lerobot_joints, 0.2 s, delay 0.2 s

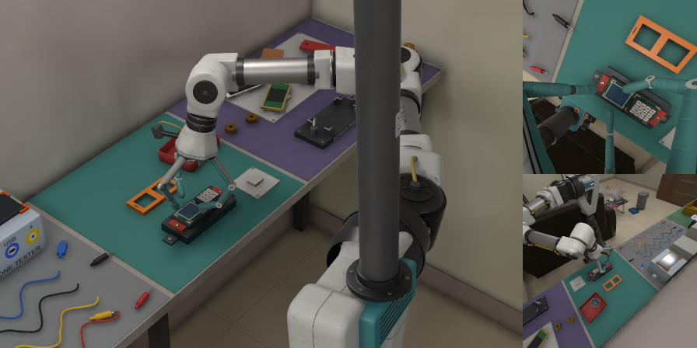R joints 102 67 -100 95 -77 75 -57, 552 -276 44, 5 25 -97, -11 -96 -26, 48, tips 0 -30 168, 27 15 168, -27 16 168. Torso joints 254. Camera -267 786 1248, 40 -66 -63, -85 -53 2
{"j1.pos": 101.8, "j2.pos": 66.5, "j3.pos": -99.6, "j4.pos": 95.3, "j5.pos": -77.2, "j6.pos": 75.4, "j7.pos": -56.7, "grip.pos": 28, "thumb_x.pos": 0.0, "thumb_y.pos": -29.8, "thumb_z.pos": 167.7, "index_x.pos": 26.5, "index_y.pos": 15.4, "index_z.pos": 167.9, "middle_x.pos": -27.1, "middle_y.pos": 15.7, "middle_z.pos": 168.5, "t1.pos": 254.1}

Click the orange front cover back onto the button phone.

{"j1.pos": 104.4, "j2.pos": 66.4, "j3.pos": -97.4, "j4.pos": 95.1, "j5.pos": -75.8, "j6.pos": 79.9, "j7.pos": -55.9, "grip.pos": 27, "thumb_x.pos": 0.0, "thumb_y.pos": -30.0, "thumb_z.pos": 167.7, "index_x.pos": 26.4, "index_y.pos": 15.1, "index_z.pos": 167.9, "middle_x.pos": -26.5, "middle_y.pos": 15.1, "middle_z.pos": 168.0, "t1.pos": 254.1}
